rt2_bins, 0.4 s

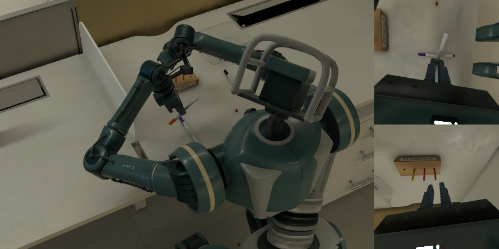R 610 10 109, 38 10 -92, -23 97 1, 16. L 414 63 112, -9 -40 -91, -98 18 1, 8. Base. Camera -682 635 1466, 58 -31 -76, -47 -88 0

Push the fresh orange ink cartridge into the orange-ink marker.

0 128 128 126 128 128 128 218 128 128 128 128 128 128 255 128 128 128
